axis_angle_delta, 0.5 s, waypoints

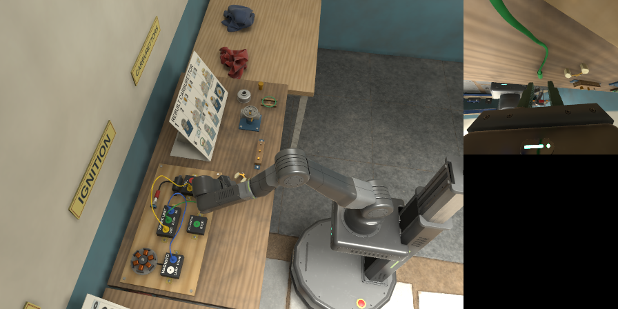R 568 -13 50, -61 -36 -71, 50 -86 1, 28. Base. Camera 454 674 1420, 12 -53 -84, -98 -18 -3

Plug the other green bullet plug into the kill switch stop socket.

position: -1.9 -1.0 -3.7; rotation: -0.47 0.88 0.10 4.9
base: 0.0 0.0 0.0
